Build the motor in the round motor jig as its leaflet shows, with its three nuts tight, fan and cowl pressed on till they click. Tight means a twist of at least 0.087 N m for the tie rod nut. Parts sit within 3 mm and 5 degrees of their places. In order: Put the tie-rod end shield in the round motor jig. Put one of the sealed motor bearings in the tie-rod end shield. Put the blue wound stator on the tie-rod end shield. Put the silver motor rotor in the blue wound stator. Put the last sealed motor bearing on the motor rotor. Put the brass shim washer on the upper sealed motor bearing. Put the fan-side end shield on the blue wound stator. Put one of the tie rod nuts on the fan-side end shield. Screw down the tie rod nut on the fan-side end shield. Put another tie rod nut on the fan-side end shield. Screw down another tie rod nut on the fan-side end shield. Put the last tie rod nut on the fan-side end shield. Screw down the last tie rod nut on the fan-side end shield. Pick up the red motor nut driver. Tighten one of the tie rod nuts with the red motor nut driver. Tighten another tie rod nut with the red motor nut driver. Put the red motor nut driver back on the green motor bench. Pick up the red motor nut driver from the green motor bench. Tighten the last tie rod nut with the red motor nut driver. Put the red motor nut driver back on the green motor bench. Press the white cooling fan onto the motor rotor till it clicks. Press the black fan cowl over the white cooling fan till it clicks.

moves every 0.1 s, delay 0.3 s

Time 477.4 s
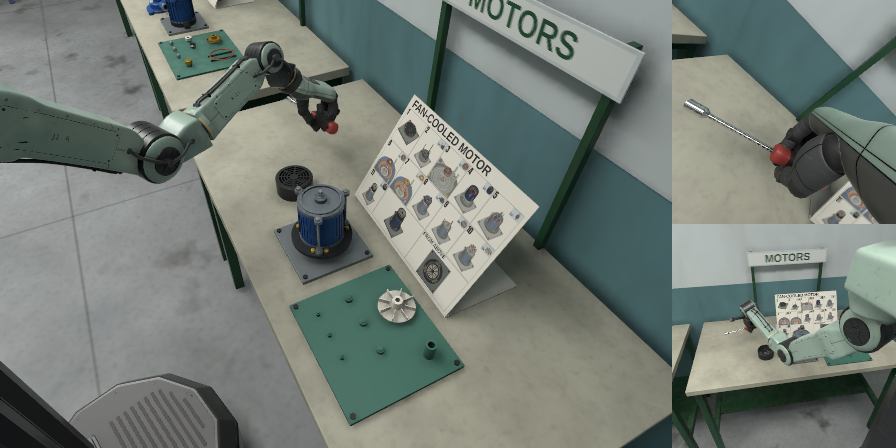C546 R485683519503600498589498545000t519548646i530563647m508566647r486552568e409633432

R500525500
R500516499
R501507499
hold
hold
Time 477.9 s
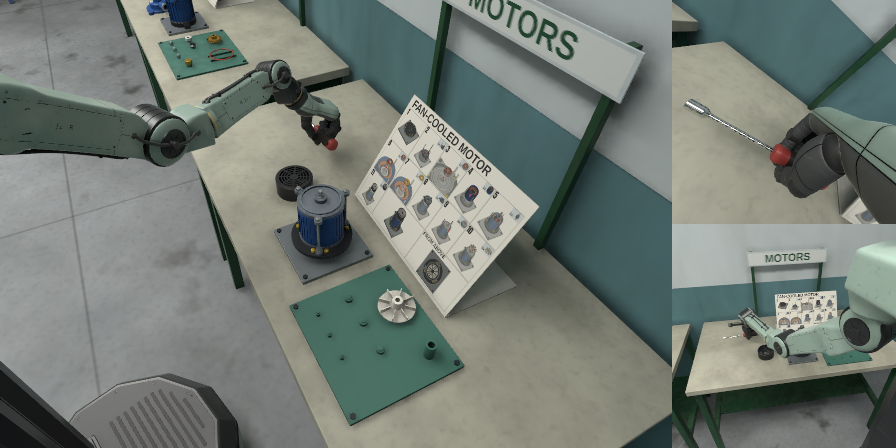C546 R485696521500600499591500541000t519548646i530563648m508566647r486552568e411630435

R499501500
R499506501496501498500
R499512502491502496500
R500513503491502496500
R500511503494502497500
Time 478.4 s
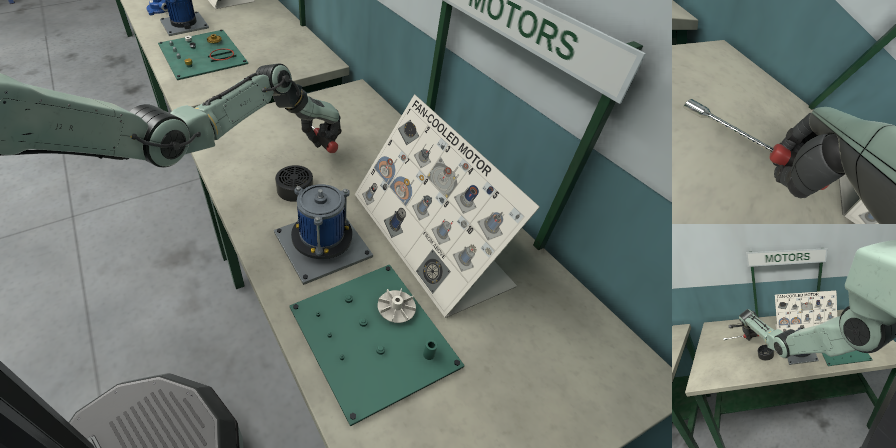C546 R485698521501600497591500541000t519548646i530563648m508566647r486552568e411628436

R500508501495501498500
R498504499497500498500
R498502499
hold
hold
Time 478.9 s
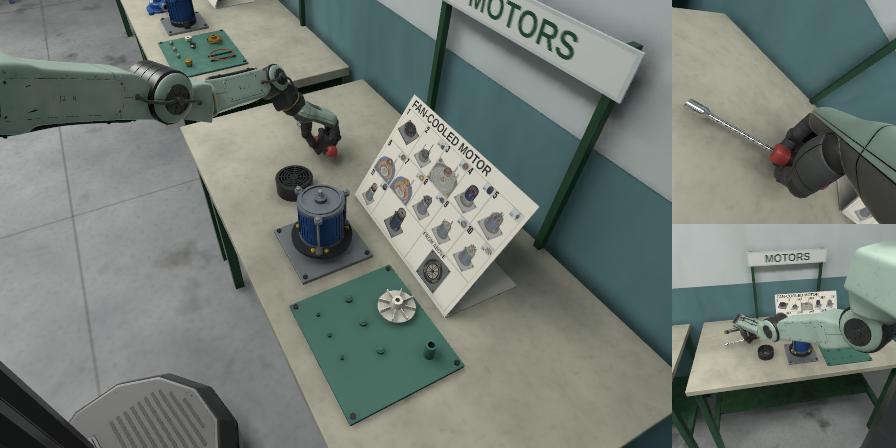C546 R486703521507599485592500538000t519548646i530563648m508566647r486552568e414613447

hold
R499502500500500499500
R497503499501499498500
R495502498501499497500
R495503497501499497500t501520492i498490496m499491495
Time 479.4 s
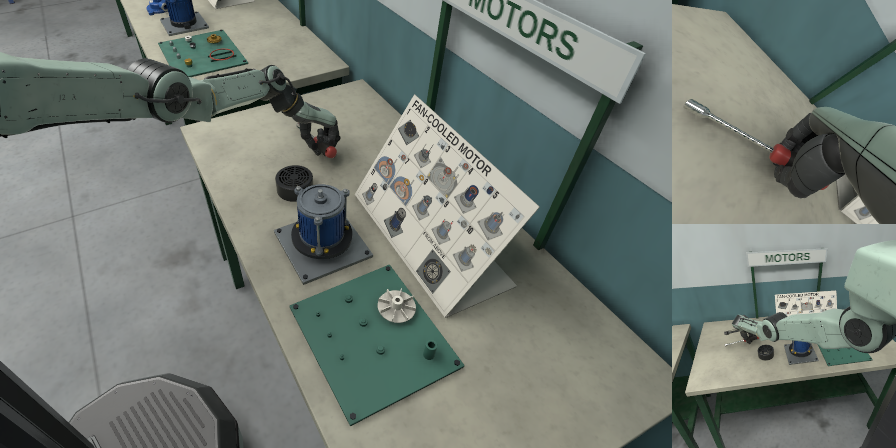C546 R485704521507599485592499538000t519548646i530563648m508566647r486552568e413613447

Rt500507498i499497499m500497499
Rt500499500i500501500m500501500
hold
hold
Rt500500499i500501500m500501500
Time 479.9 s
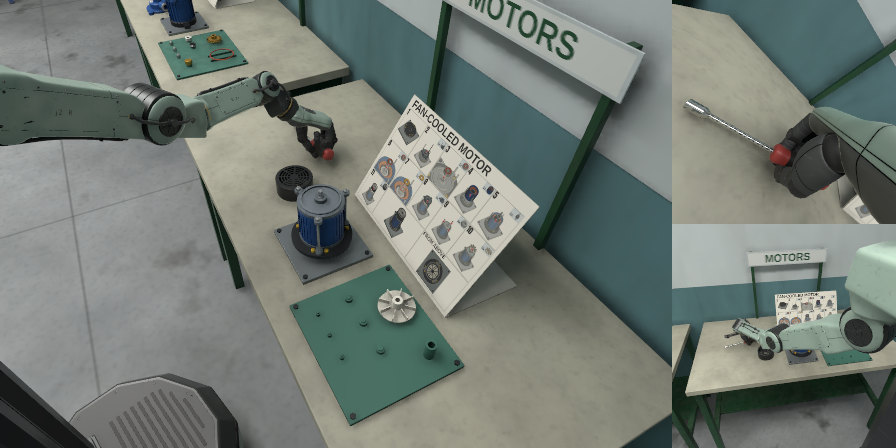C546 R484705521511598486592495540000t519546647i530564648m508567648r486552568e409622442

Rr500500501
Rt500497500i500504500m500505500
Rt499497500m500505499
Rt499497500
Rt500498500i500502500m500502499
Rt500495501i500506501m500505501r500498505
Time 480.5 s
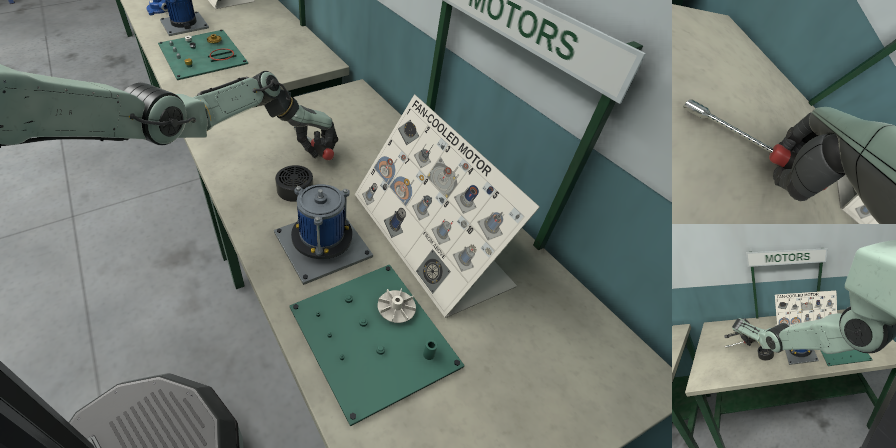C546 R484705521511598486592495540006t519544646i530567648m508571648r486552569e409622442

Rt501493502i500508501m500507502r501497508
Rt501492502i500509501m500509502r501497508
Rt501493502i500506501m500505502r500499506
Rt500494501
Rt500494501i500503501r500500502
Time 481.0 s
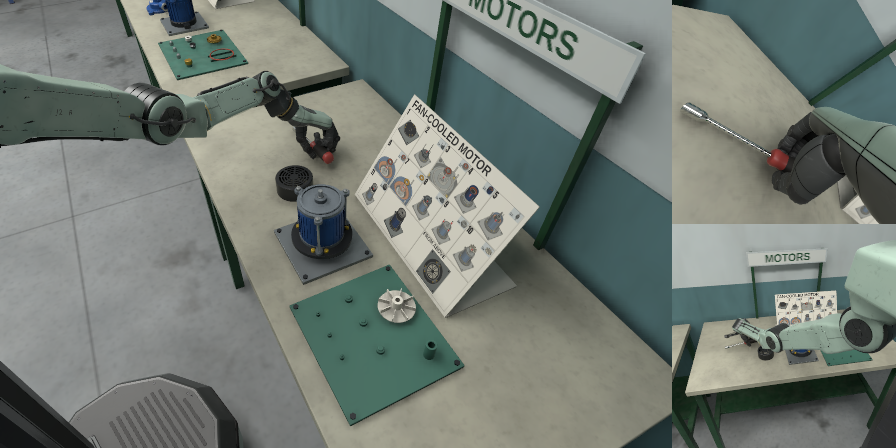C546 R484705521511598487592495540022t519536648i530575649m508579649r486549575e409622442

Rt500491500i500506500m500503499
Rt501488500i500508500m500505499
Rt501488500
hold
hold
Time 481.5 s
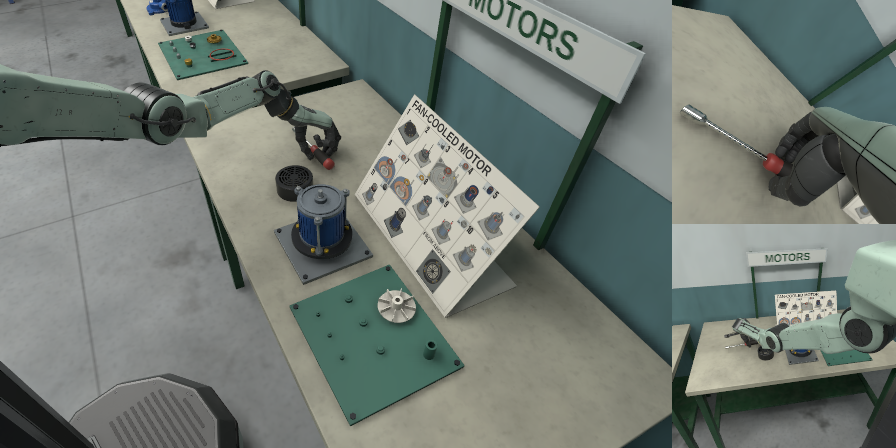C546 R484705521511598487592495540037t519528649i530583650m508584650r487548579e409622442

hold
Rt501499500
Rt501500500
Rt500501500
Rt500502500
R500501500501500500500t500503500
R501501498504497503500
R503501497507493506500t501504501
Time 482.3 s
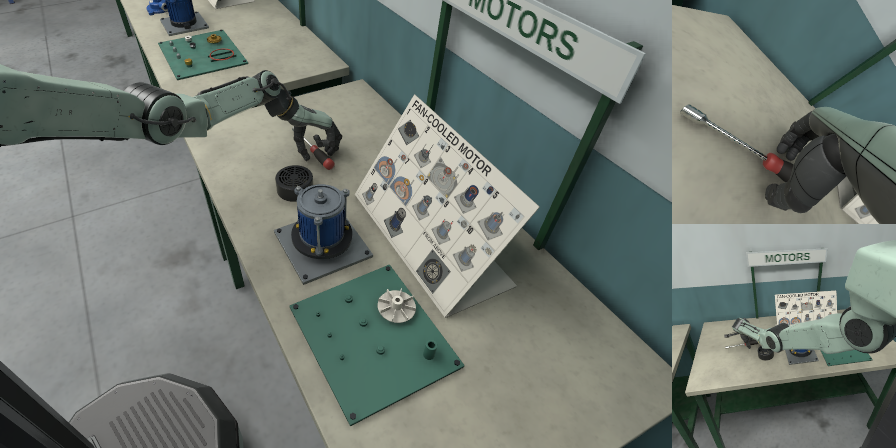C546 R484705521511598486592495540049t519520648i530588650m508588649r487548579e409622442

R503501496508491508500
R503501496508492507500t500503500
R502501498505495504500
R501500499502498502500
hold
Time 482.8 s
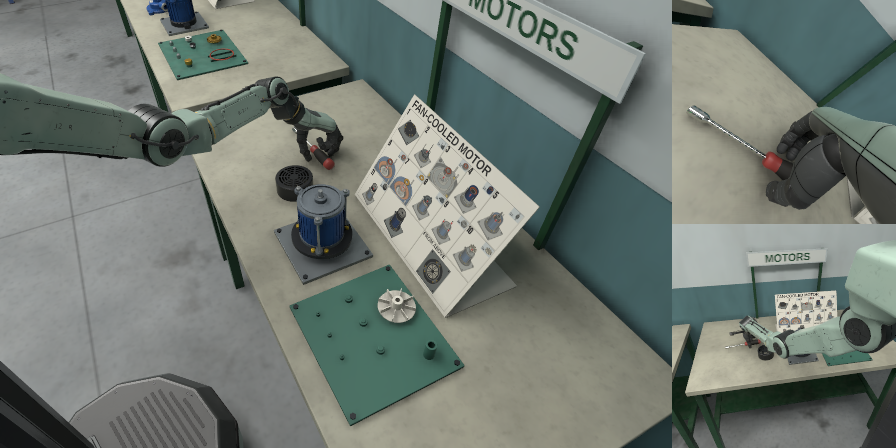C546 R484705520501600498587500549045t520524649i530588650m508588649r487548579e411631433

Rt500502500i500499500m500499500
Rt500505500i500495500m500496500
hold
Rt500504500i500495500m500496501
Rt499504500i500495500m500496501
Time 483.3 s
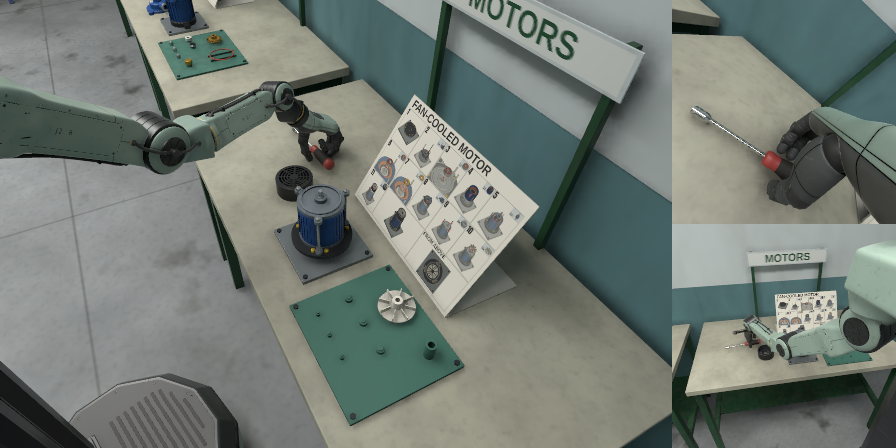C546 R484705520500600500586500551041t520527649i530587650m508587649r487548579e411632432

Ri500495500m500496500
Rt500504500i500495500m500494500
Rt500504500i500495500m500494500
Rt500501500i500495500m500495500
Rt500499500i500495500m500500499
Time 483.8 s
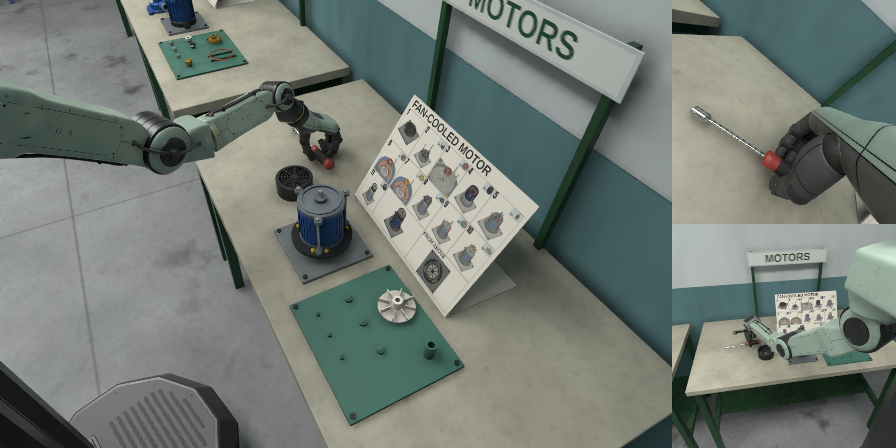C546 R484705520500600500586500551027t519533649i530578650m508580650r487548579e411632432

Rt501508498i500497499m500495498
Rt502524493i499492497m500489496r500500497
R500499500t504538486i498485494m499482493r500500496
R500496500t504540484i497482493m499480491
R500491500i497481493r500500497
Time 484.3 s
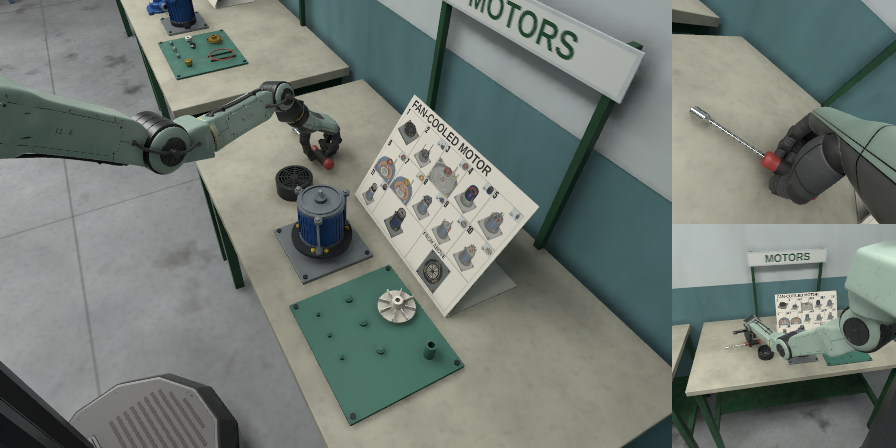C546 R484705520500600500586500551022t520534648i531574650m508577650r487548579e411632432

R500486500t504536485m499479491r500500497
R500480500m498479491r500500497
R500472500r500501497
R500466500r500501497
R500467500
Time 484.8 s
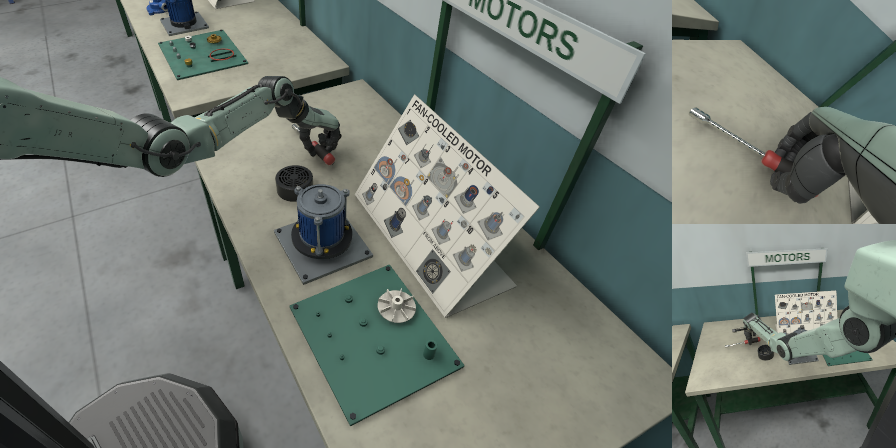C546 R484699520500600500586500551020t520537648i530574650m509577650r487548573e410633431

R500475500r500501497
R500486500
hold
Rr500502499
hold
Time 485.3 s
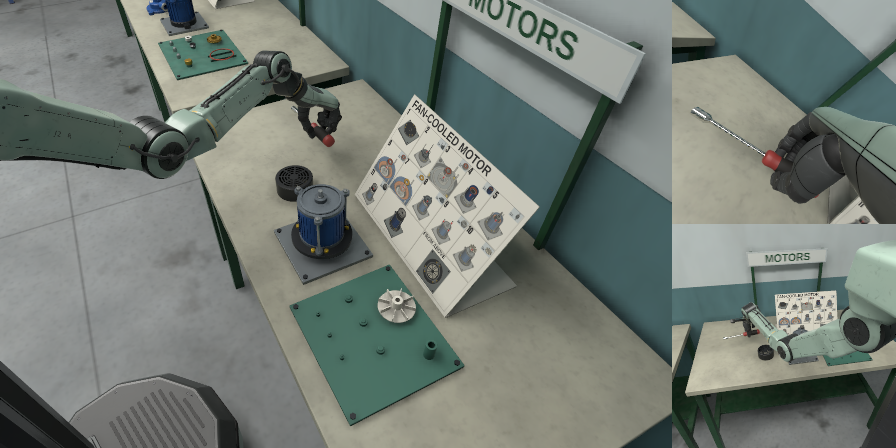C546 R484685520500600500586500551020t520537648i530575650m508577650r487550569e410633431

R501498500500499499500
R503492497498493492500
R506486495495487486500
R508483493494484482500
R509481492494482480500
R510479489493482481500
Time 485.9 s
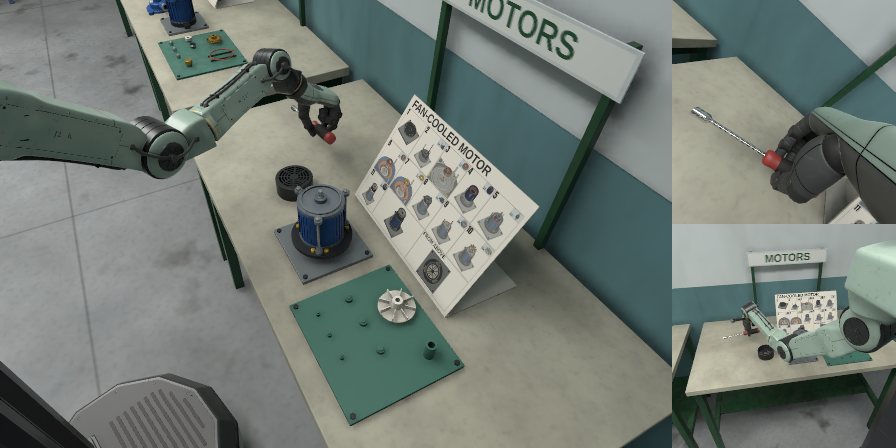C546 R486683519508600497582495557020t520537648i530575650m508577650r487552568e409636429

R514475486493484482500
R516472483494484482500
R516470480493482481500
R515469476493482481500
R515470474494482482500
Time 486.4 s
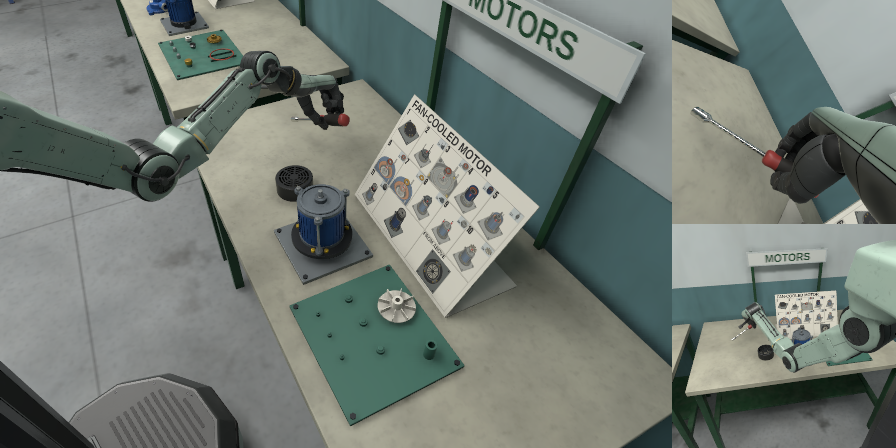C546 R494670513544589494554479581019t520537648i530575650m508577650r487552568e405644421

R513472473495482483500
R512474472495482484500
R510476470496483484500
R509478470498483485500
R508480469498483487500
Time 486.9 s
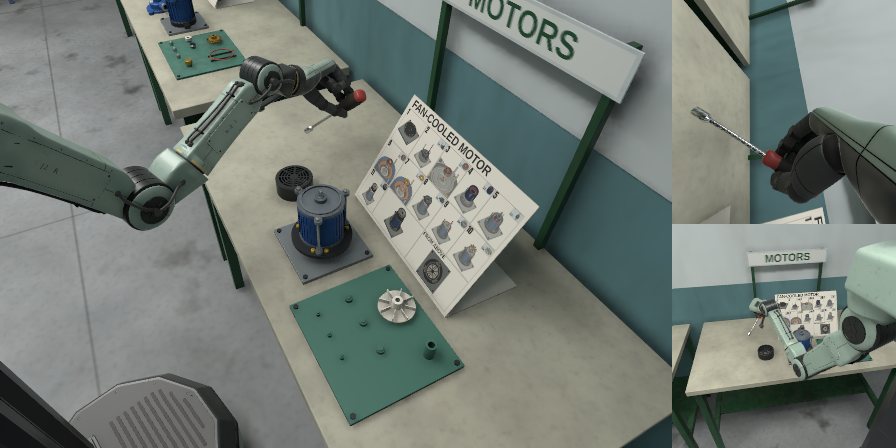C546 R503653500573568506514477596019t520537648i530575650m508577650r487552568e404651408

R506481468498483487500
R505483467499482487500
R504484466500482488500
R503485465501482488500
R502486464502481488500
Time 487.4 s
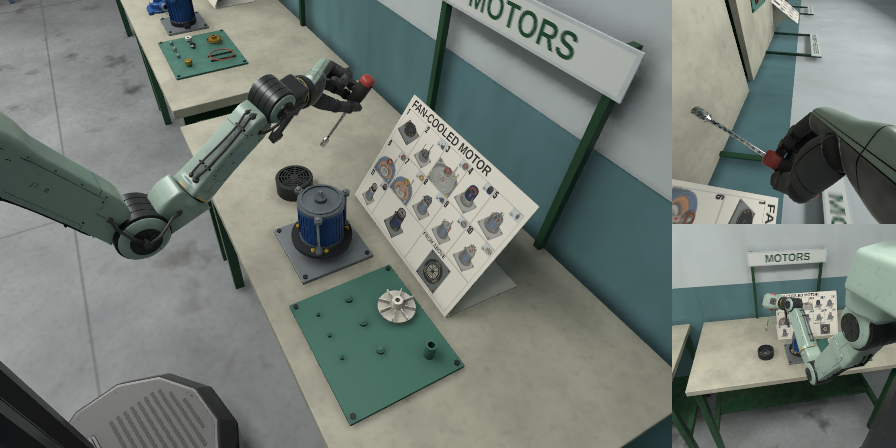C546 R507641484583547530476482595019t520537648i530575650m508577650r487552568e406655395

R501487461502479488500
R500487458503478488500
R499487455504477489500t503535485
R498489453505476489500
R496490453509476491500
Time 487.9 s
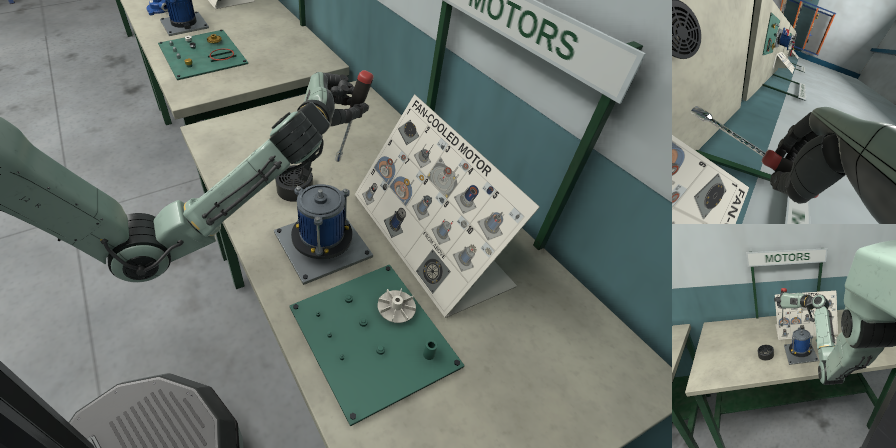C546 R507631465576525560440490579019t520537648i530575650m508577650r487552568e412654383

R495493455512477494500
R496499464511481497500
R497507476508487499500
R498513488504493500500
R499516497501497500500
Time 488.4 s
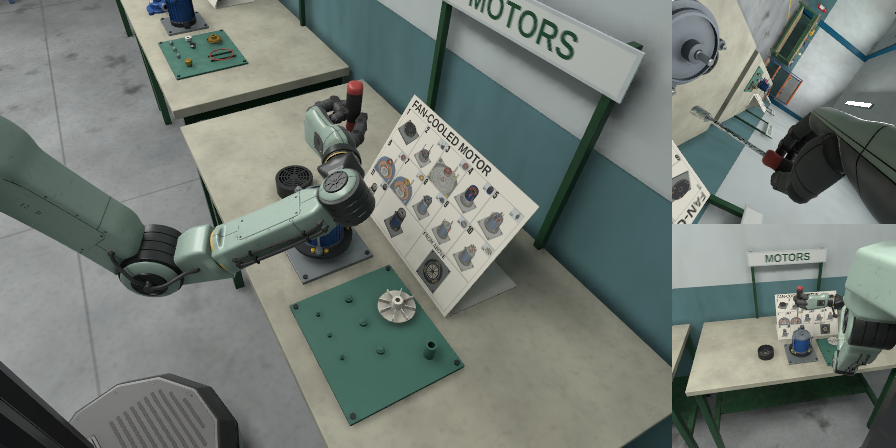C546 R504625441546500589411493546019t520538648i530575650m508578650r487552568e425648372

R500512501
hold
hold
hold
R499500502499500500500
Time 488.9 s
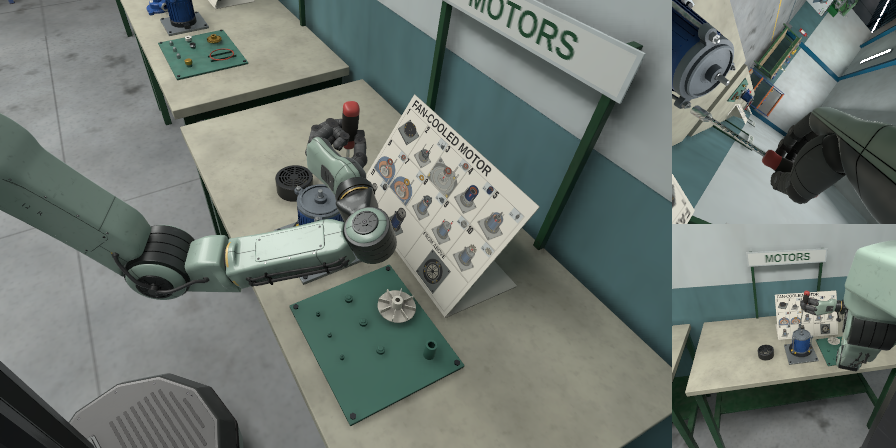C546 R503631436538494593407492537019t520538648i530575650m508578650r487552568e426647371

R499501505498500500500
R500502504498500500500
R500502501
R500502500
R500502499
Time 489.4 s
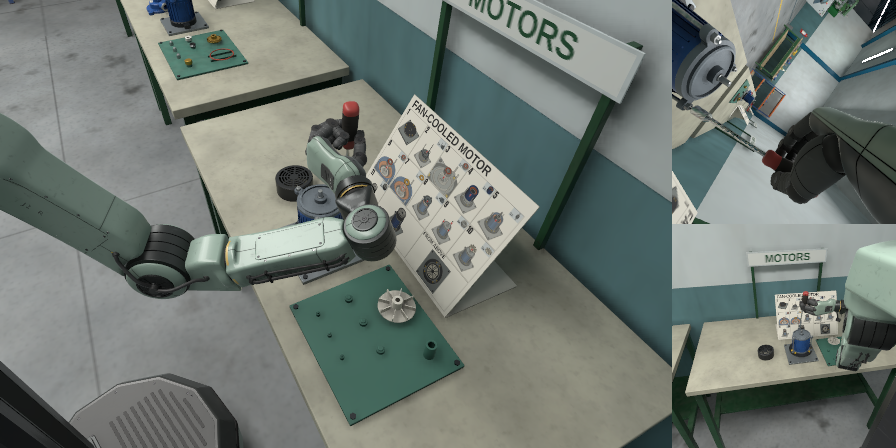C546 R503631438538497593408493537019t520538648i530575650m508578650r487552568e426646371

R500501498
R500500496
R500501497
hold
R500501499t503534486i497480492
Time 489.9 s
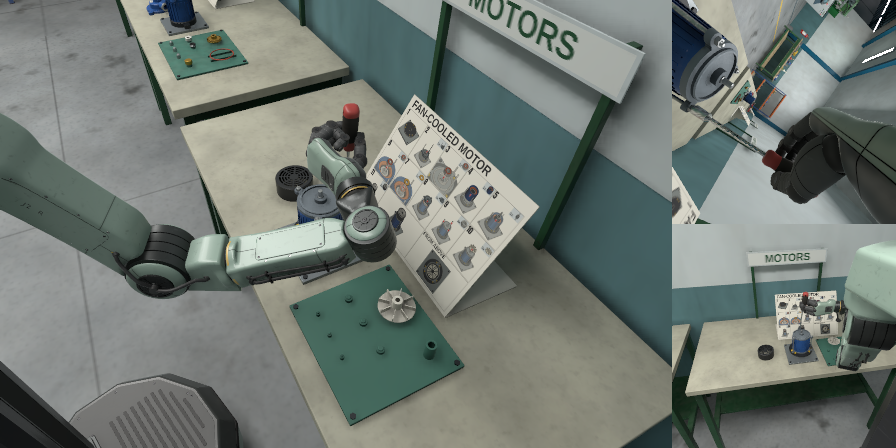C546 R503632437538497593408493537019t520538648i530575650m508578650r487552568e426647371

R500501499
R500501500
hold
hold
R499500505500502500500
R498500509500504501500
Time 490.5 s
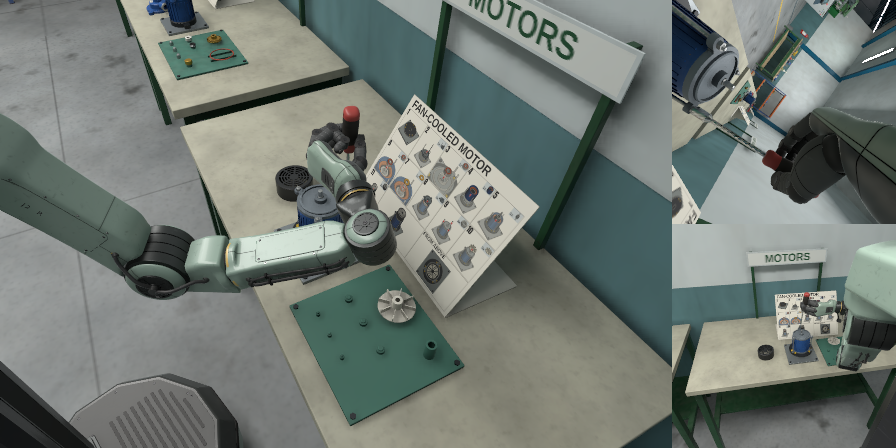C546 R503633436538496593407492537019t519538648i530575650m508577650r487552568e426647371

R498500509499505501500
R498500507499506501500
R498500504500507501500
R499500502500507501500
R499500503498508501500
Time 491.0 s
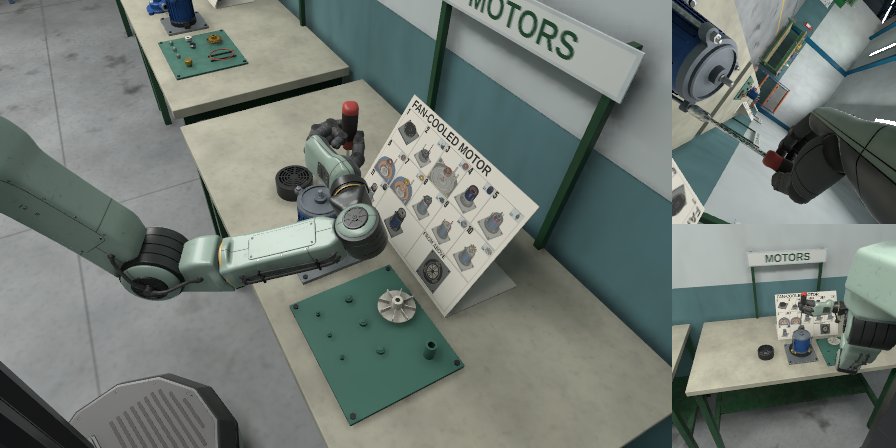C546 R503632440544498590411492544019t518537648i529574649m508578650r487552568e422650372

R498500506497510501500
R498500507496510501500
R498501506496510501500
R498500505497513501500
R498500503498515501500
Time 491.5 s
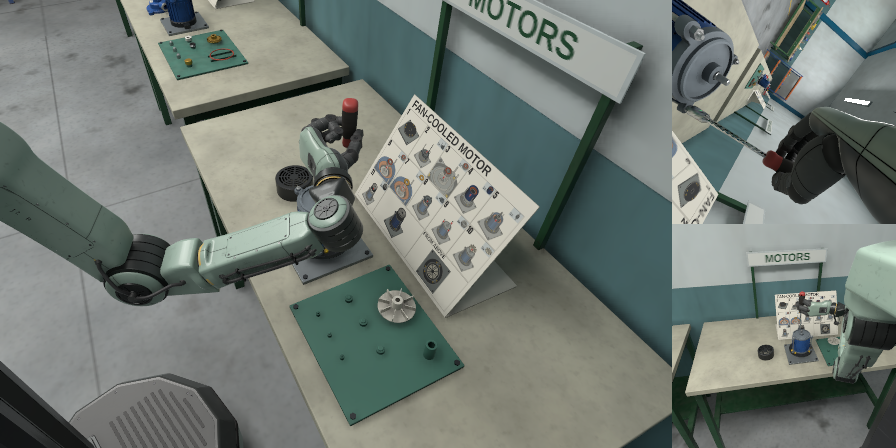C546 R503633442559503581419493559019t518537648i530574649m508578650r487552568e413654373

R498501503499516501500m499478490
R498501503499516501500
R498501503499517501500
R499501502499517501500
R498501502499516501500
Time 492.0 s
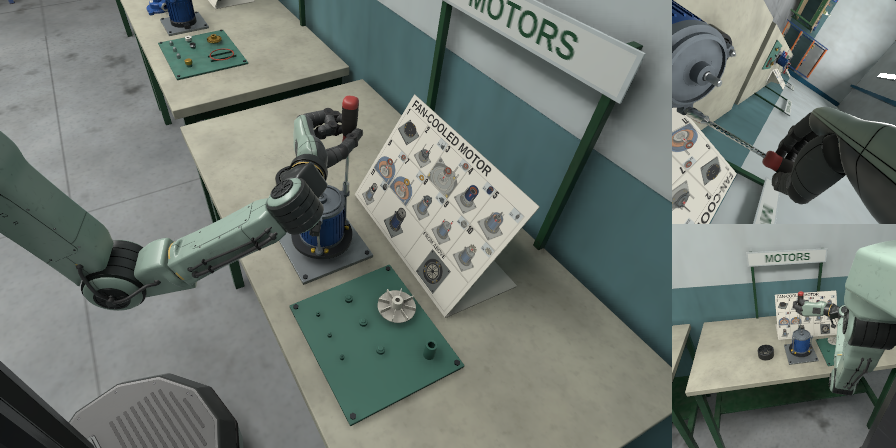C546 R503632443578508562438494579019t518537648i529574649m508578650r487552568e400660374

R498502503499516501500
R499502503499516501500
R499502503499516501500t506534487
R499502503499517501500
R499502503498515501500
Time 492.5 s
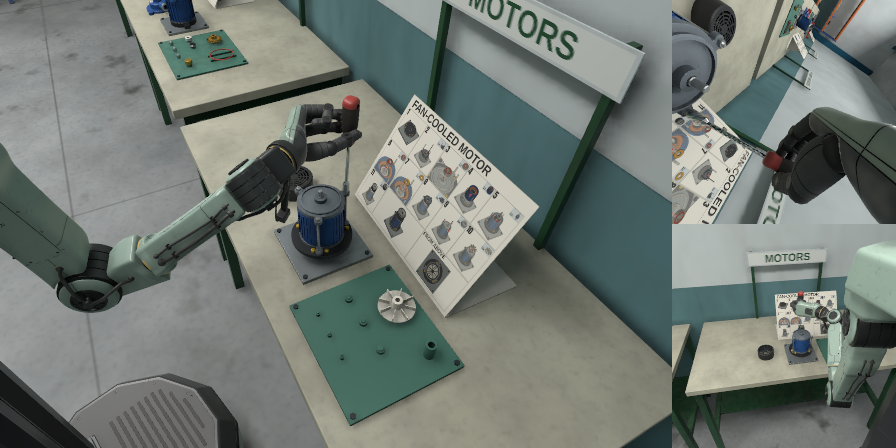C546 R503632443593511535466495594019t518537648i529574649m508578650r487552568e388663376

R499502502498506500500
R499502501497497499500
R500503500496493500500
R500503500497492500500
R500503500498494500500
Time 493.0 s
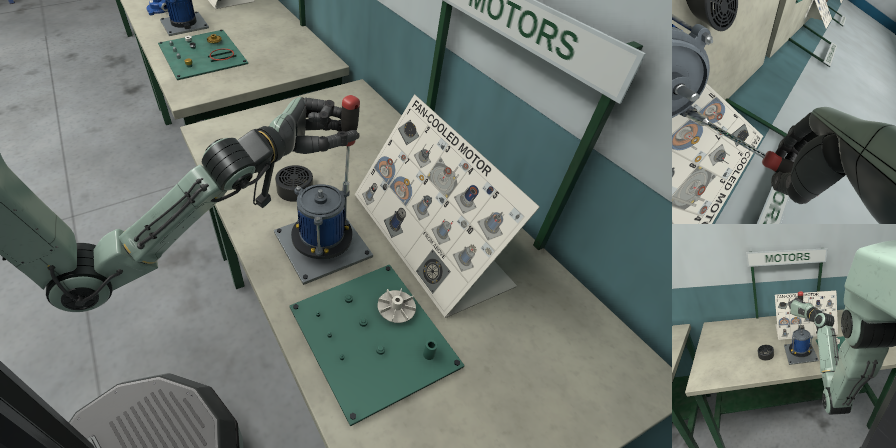C546 R503632443598511518482499598019t518537648i529574649m508577650r487552568e383664377

hold
hold
hold
R501502500503505502500
R500502500506510503500
R498502501504512502500
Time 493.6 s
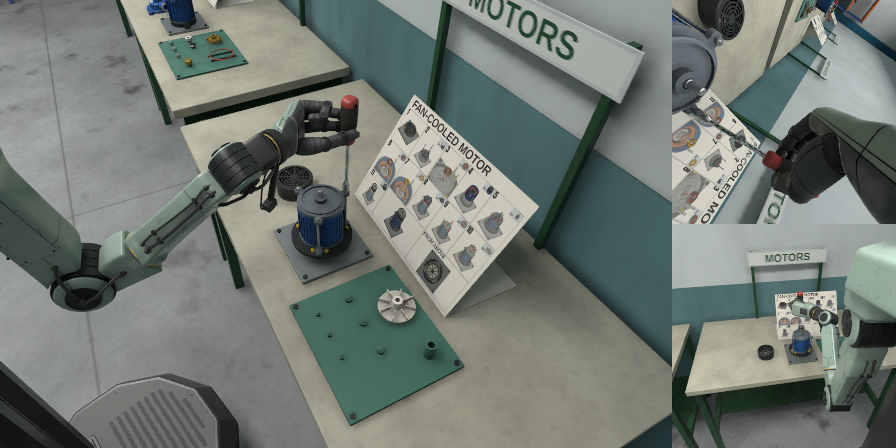C546 R502632444596510525474502597019t519537648i529574649m508577650r487552568e385664377

R498502502501514501500
R499502503500514501500t507535486
R500501502500514501500
R500500502500513501500
R499499503501513501500
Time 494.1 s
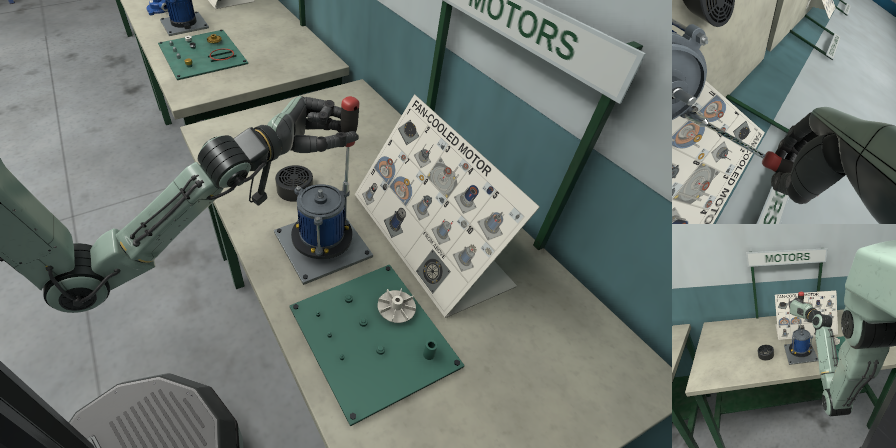C546 R502633443599512506495496600019t518537648i530574649m508577650r487552568e380665377

R499499503501514501500
R500499503500514501500
R501500502500515501500
R501500502500516501500t506538485i498483494m498481492
R501500502500517501500
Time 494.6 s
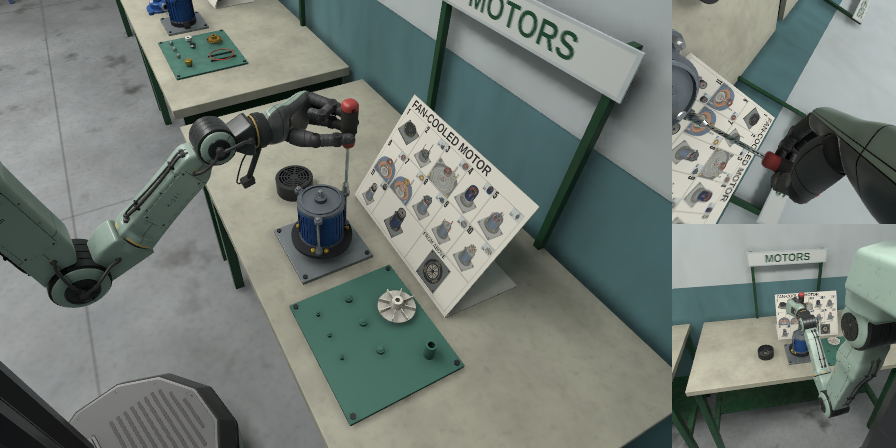C546 R502633443597513481520496598020t519535648i530573649m508576649r487552568e381664381

R501500502500516500500
R500500501499507500500
R499500500498498500500
R499501499498494499500
R500501499498494499500
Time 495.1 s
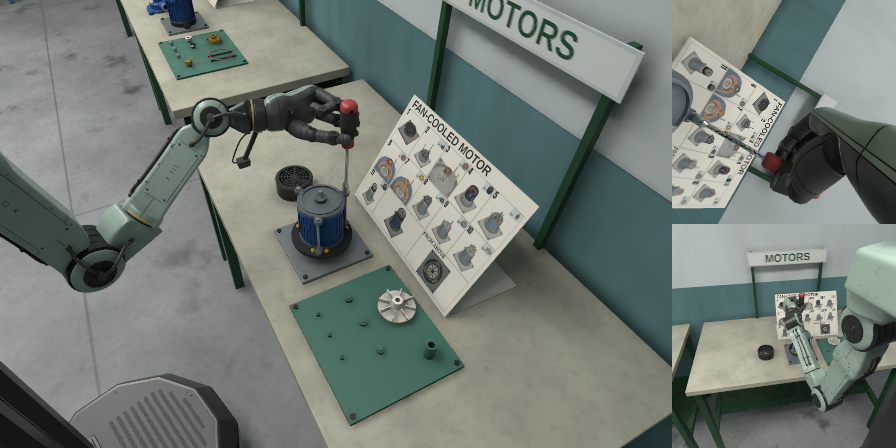C546 R502633443589514456544497590020t519534649i530572649m507575648r487552568e384663388

hold
R500501501499499500500
hold
hold
R500501501501507501500
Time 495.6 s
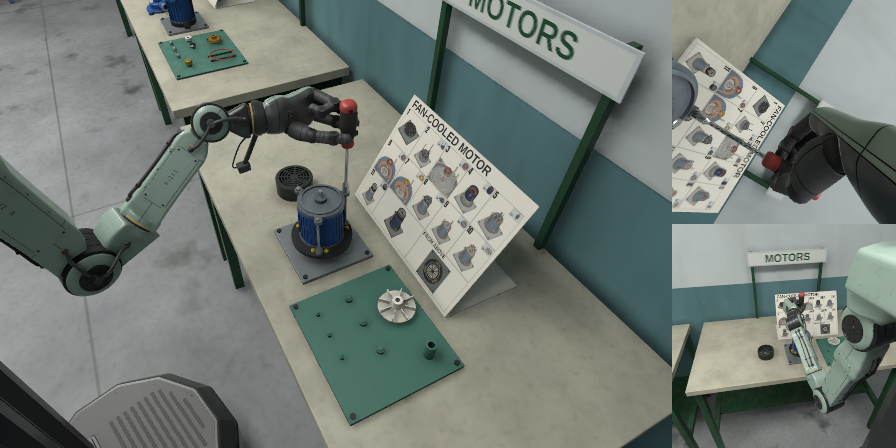C546 R502633443593511464536500593020t519535649i530572649m507575649r487552568e383663385

R500502503501513501500t505539484i498483493m500483493
R500502504500515501500
R501502503500515500500
R501501501500510500500
R500501500
